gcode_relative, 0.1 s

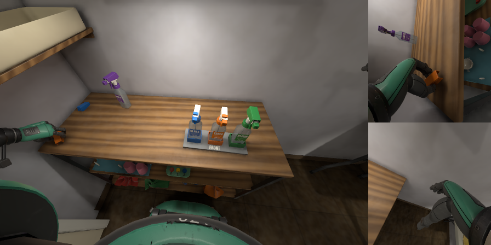R 490 -498 351, 0 0 -100, 99 -17 0, 96, tips 15 -12 123, 21 106 124, 4 106 125, -13 107 122, -28 104 102. L 381 674 29, 34 30 -89, -67 74 0, 21, tips 15 -28 124, 24 -64 126, 7 -64 125, -10 -41 58, -21 -40 53. Base. Camera 128 9 544, 62 8 -78, 11 -99 -1

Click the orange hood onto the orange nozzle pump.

T2 G91 G1 X-0.1 Y-8.9 Z5.3 A-2.3 B-0.3 C-1.0 S6.0
T2 M100 (thumb) 0.0 1.5 0.5
T2 M100 (index) 0.1 -0.9 0.0
